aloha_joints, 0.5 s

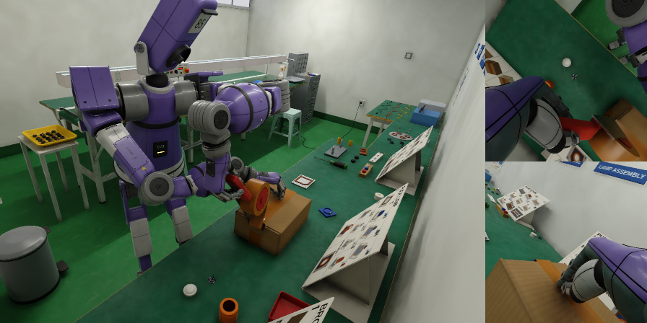R joints 60 -16 -93 82 -11 -46 59, 303 377 916, 26 43 -86, 44 74 51, 0, tips 13 48 121, 21 52 126, 4 52 125, -12 50 122. L joints 123 16 -95 89 96 -102 -8, 448 65 1126, -5 77 -63, -18 62 77, 16, tips 18 -26 125, 20 -58 126, 4 -55 123, -12 -49 120. Torso joints 485. Base. Camera 953 -280 1522, -72 52 -46, 55 83 8
[2.141, 0.275, -1.652, 1.561, 1.668, -1.777, -0.141, 0.17, 0.018, -0.026, 0.125, 0.020, -0.058, 0.126, 0.004, -0.055, 0.123, -0.012, -0.049, 0.120, 1.046, -0.271, -1.621, 1.432, -0.191, -0.799, 1.031, 0.00, 0.013, 0.048, 0.121, 0.021, 0.052, 0.126, 0.004, 0.052, 0.125, -0.012, 0.050, 0.122, 0.485, 0.000, 0.000, 0.000]

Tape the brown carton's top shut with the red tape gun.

[2.121, 0.054, -1.785, 1.312, 1.684, -1.789, -0.201, 0.01, 0.015, -0.058, 0.112, 0.020, -0.040, 0.119, 0.004, -0.045, 0.119, -0.012, -0.049, 0.119, 1.043, -0.270, -1.621, 1.423, -0.189, -0.797, 1.033, 0.00, 0.016, 0.054, 0.120, 0.020, 0.043, 0.122, 0.004, 0.049, 0.124, -0.012, 0.050, 0.122, 0.485, 0.000, 0.000, 0.000]
